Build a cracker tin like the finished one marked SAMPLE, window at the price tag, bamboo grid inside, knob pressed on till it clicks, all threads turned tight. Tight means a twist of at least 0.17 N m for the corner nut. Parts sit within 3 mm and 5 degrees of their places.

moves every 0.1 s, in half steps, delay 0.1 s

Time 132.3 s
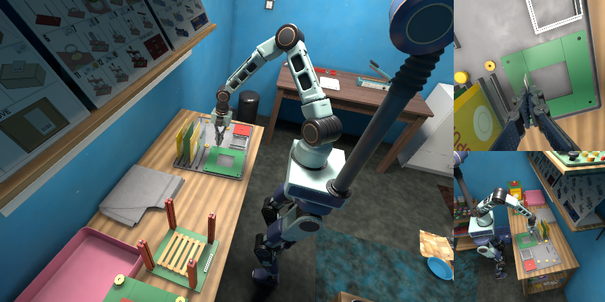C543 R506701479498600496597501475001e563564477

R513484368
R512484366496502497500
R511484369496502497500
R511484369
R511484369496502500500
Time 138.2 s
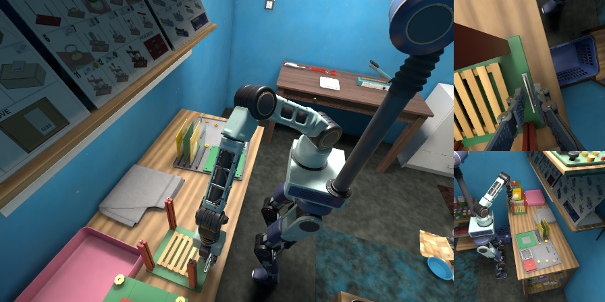C543 R498715338499600500595501467018e527579391

R549438535496540497500
R569442552495560498500
R581450565493574499500
R569460577492580498500
R542468586490582494503
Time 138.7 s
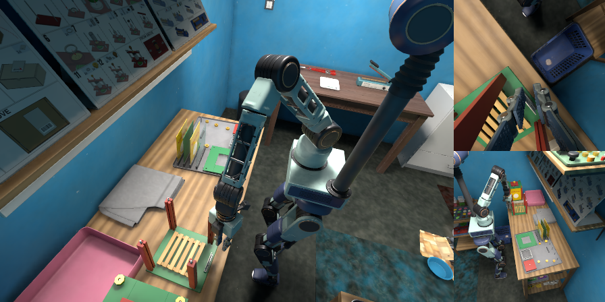C543 R514700350497600494567497426018e544557399

R504476596489582492500
R475482600489580492500
R453488607488580491500
R440490612488580491500
R436490612489580488500
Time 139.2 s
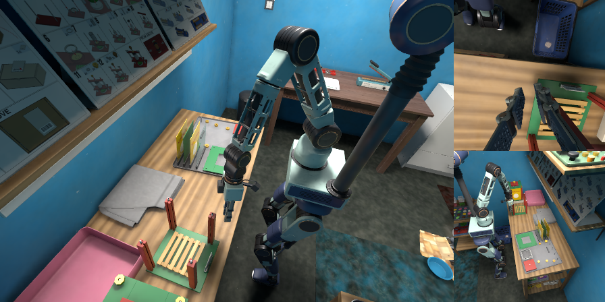C543 R511694378495599485496485401021e549550418

R436490612489580488500
R438492613489578488500
R436492614486578487500
R437492611485578485500
R438492613486578483500
